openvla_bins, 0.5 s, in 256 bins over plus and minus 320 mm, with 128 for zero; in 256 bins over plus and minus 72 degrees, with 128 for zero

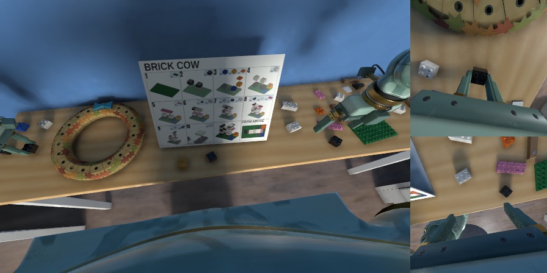R 408 -32 459, 0 47 88, 99 -12 6, 110. L -647 40 537, 1 46 89, 1 89 -46, 31. Base. Camera 530, 0 -47 -88

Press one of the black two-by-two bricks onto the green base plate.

128 128 128 128 128 128 255 151 117 107 128 125 122 1 128 128 128
